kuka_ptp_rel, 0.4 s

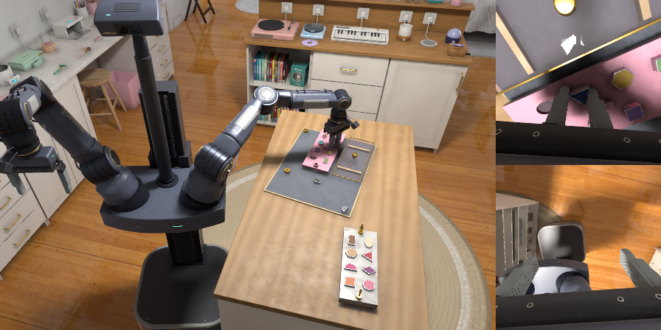R joints -12 11 14 67 -22 111 20, 395 -203 1285, 0 0 -100, 0 -100 0, 110. L joints -30 -63 -91 51 -66 86 -62, -232 707 925, 0 0 -100, 55 -83 0, 24. Torso joints 530. Base. Camera 1144 317 1983, -76 1 -65, 2 100 -1

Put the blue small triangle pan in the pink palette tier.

L: PTP_REL {A1 0.05, A2 -0.07, A3 -0.05, A4 0.08, A5 -0.01, A6 -0.03, A7 0.00}
L: GRIP(39.4)
